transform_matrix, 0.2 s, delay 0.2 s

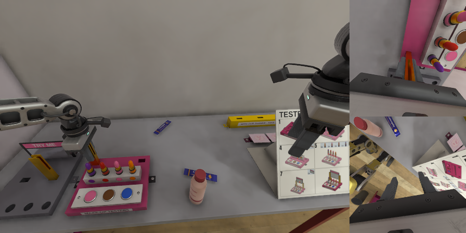R 320 -310 252, 0 0 -100, 79 -62 0, 56. L 489 248 71, 0 0 -100, -100 5 0, 14. Base. Camera 126 -10 494, 79 -9 -60, -12 -99 0
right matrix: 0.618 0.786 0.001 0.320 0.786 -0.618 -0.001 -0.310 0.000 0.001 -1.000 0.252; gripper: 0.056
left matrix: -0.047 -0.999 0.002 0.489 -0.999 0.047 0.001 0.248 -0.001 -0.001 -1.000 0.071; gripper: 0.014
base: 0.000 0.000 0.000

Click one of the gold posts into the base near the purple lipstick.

right matrix: 0.618 0.786 0.002 0.320 0.786 -0.618 -0.001 -0.310 0.000 0.003 -1.000 0.252
left matrix: -0.047 -0.999 -0.001 0.488 -0.999 0.047 0.000 0.248 0.000 0.001 -1.000 0.050; gripper: 0.000
